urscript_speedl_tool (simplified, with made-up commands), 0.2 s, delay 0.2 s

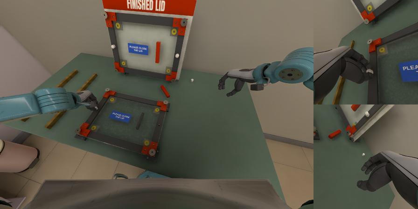R 320 361 332, 0 100 0, -30 1 95, 30, tips 15 24 124, 24 70 125, 7 69 126. L -318 445 295, 0 100 1, 26 1 -97, 8, tips 15 -35 124, 24 -58 125, 7 -58 126. Base. Head 0 55. Camera 500, 0 82 57, 100 0 0

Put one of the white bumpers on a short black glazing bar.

right: speedl(in_tool([0.000, 0.000, 0.000, 0.00, 0.00, 0.00]), a=5)
right: rq_move(175)
right: set_thumb([0.000, 0.000, 0.000])
right: set_index([0.000, 0.000, 0.000])
right: set_middle([0.000, 0.000, 0.000])
left: speedl(in_tool([0.000, -0.001, 0.024, 0.00, 0.00, 0.00]), a=5)
left: rq_move(255)
left: set_thumb([0.000, 0.000, 0.000])
left: set_index([0.000, 0.000, 0.000])
left: set_middle([0.000, 0.000, 0.000])
set_base([0.000, 0.000, 0.00])
set_head([0.00, 0.00])
